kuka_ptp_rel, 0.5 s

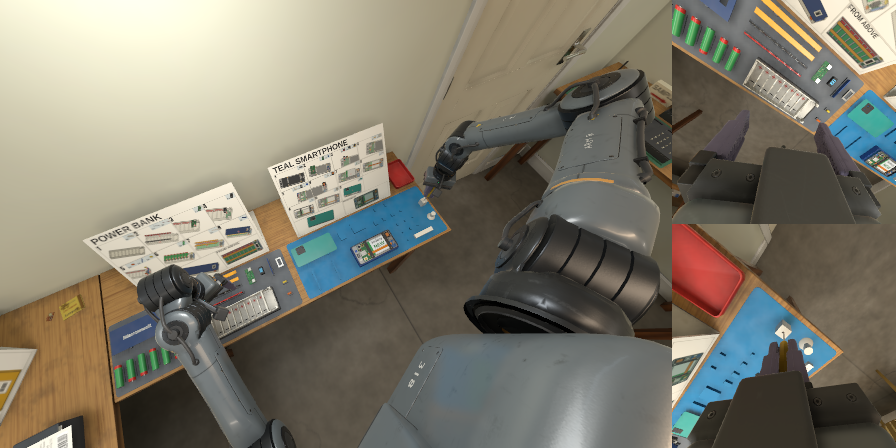R joints -8 89 -46 83 -36 5 151, 220 -650 91, 0 0 -100, -90 -43 0, 13. L joints 17 -7 -16 94 -6 -112 23, 495 87 221, 0 0 -100, 0 -100 0, 94. Torso joints 594. Base. Head -52 66. Camera 197 -47 902, 25 -32 -91, -79 -62 0

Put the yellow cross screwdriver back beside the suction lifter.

R: PTP_REL {A1 0.11, A2 -0.51, A3 0.10, A4 -0.47, A5 -0.23, A6 -0.09, A7 0.21}
R: GRIP(8.1)
